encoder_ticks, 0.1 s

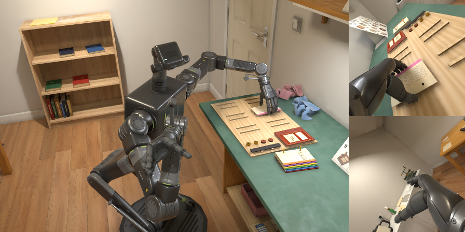R joints 60 33 -3 137 127 113 -84, 381 -479 391, 78 -62 4, -62 -78 0, 96, tips 15 -12 123, 21 106 124, 4 106 125, -13 107 122, -28 104 102. L joints 82 95 -80 84 127 -65 -68, 405 543 25, 1 -1 -100, -69 72 -1, 84, tips 16 2 125, 21 -98 126, 4 -96 125, -13 -95 121, -27 -92 108. Torso joints 180. Base. Camera 758 -1066 955, -44 74 -51, 88 48 -6
2734,2419,2015,3607,3498,3333,1092,96,15,-12,123,21,106,124,4,106,125,-13,107,122,-28,104,102,2977,3130,1142,3002,3495,1313,1276,84,16,2,125,21,-98,126,4,-96,125,-13,-95,121,-27,-92,108,180,0,0,2048

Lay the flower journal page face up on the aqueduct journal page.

2734,2419,2015,3607,3498,3333,1092,96,15,-12,123,21,106,124,4,106,125,-13,107,122,-28,104,102,2979,3130,1145,3002,3493,1310,1279,69,15,-2,125,21,-98,126,4,-94,125,-12,-93,121,-28,-95,107,180,0,0,2048
